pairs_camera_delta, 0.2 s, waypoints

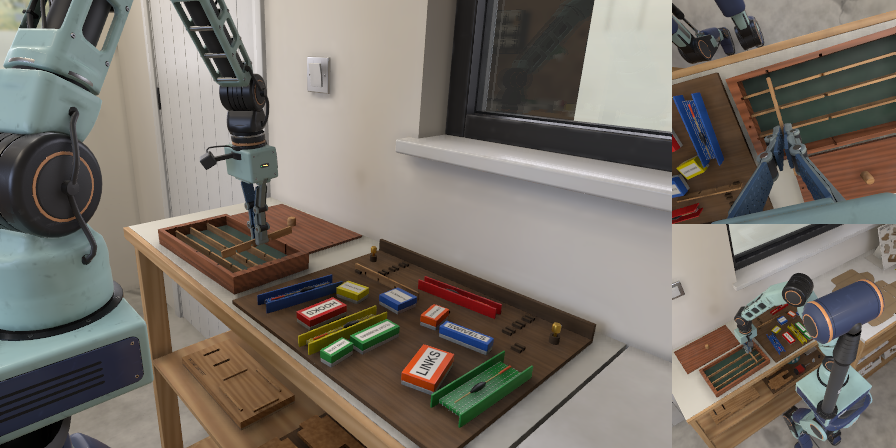R -156 20 994, 4 92 38, -66 -26 71, 3. Base. Camera 433, 1 -94 -34

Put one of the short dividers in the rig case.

position x=-2 y=+1 z=-1 rotation rx=+0.3 ry=+0.1 rz=-0.2 grip=-3 | base forward=+0 left=+0 turn_left=+0.0
